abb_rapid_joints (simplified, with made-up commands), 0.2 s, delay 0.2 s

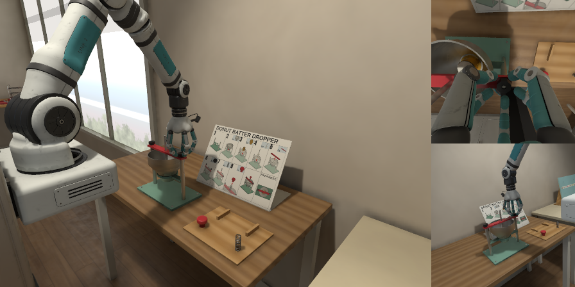R joints -15 28 111 0 41 157, 539 128 232, 0 0 -100, -79 -61 0, 43, tips 0 -30 145, 28 -10 146, 18 23 145, -15 26 145, -28 -6 146. Torso joints 786. Base. Camera -89 -682 609, 68 66 -32, 70 -72 -1
MoveAbsJ [-14.7,28.2,111.2,0.3,40.7,157.0], v10, fine, tool0;
g_MoveTo 43.4;
Set_thumb [0.0,-29.9,145.5];
Set_index [27.7,-9.9,145.8];
Set_middle [18.2,23.2,145.0];
Set_ring [-14.5,25.9,145.0];
Set_little [-28.5,-6.2,146.0];
Set_torso [785.7];
Set_base [0.0,0.0,0.0];

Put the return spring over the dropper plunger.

MoveAbsJ [-12.1,21.5,114.9,-2.2,42.3,152.4], v200, fine, tool0;
g_MoveTo 54.0;
Set_thumb [0.0,-34.4,146.3];
Set_index [33.0,-10.8,146.2];
Set_middle [20.7,28.6,145.9];
Set_ring [-20.5,28.1,146.4];
Set_little [-33.2,-10.2,146.5];
Set_base [-0.1,-0.1,0.0];
